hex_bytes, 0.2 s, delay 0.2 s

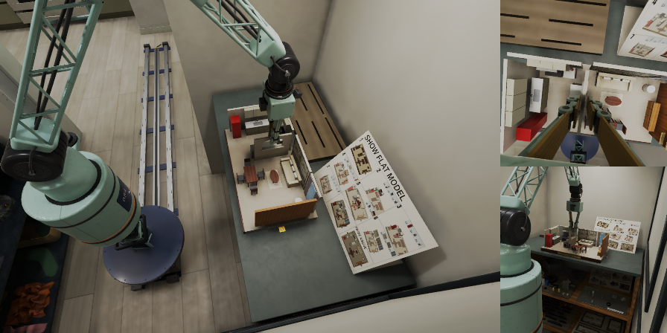R 84 775 634, 0 100 1, 20 2 -98, 17. Base. Camera 949, -1 84 54, 100 1 0

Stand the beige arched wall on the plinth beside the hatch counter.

7107FA60780080B8019BC800800800
